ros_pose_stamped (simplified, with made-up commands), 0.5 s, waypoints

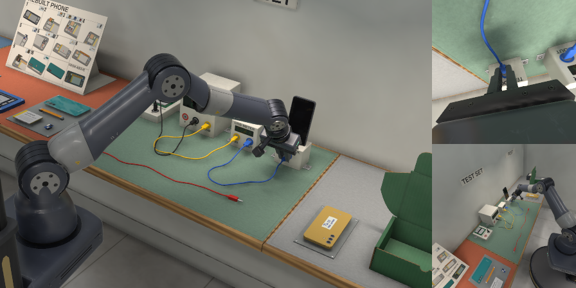R 615 -446 52, 53 -9 -84, 16 99 -1, 12. Base. Camera -783 -755 910, 80 31 -51, 39 -92 7
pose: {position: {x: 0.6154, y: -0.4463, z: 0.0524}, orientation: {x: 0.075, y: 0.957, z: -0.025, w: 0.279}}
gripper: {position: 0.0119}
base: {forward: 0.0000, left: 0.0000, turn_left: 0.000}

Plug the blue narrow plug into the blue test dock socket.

pose: {position: {x: 0.6328, y: -0.4488, z: 0.0537}, orientation: {x: 0.075, y: 0.956, z: -0.025, w: 0.283}}
gripper: {position: 0.0000}
base: {forward: -0.0003, left: 0.0001, turn_left: -0.001}
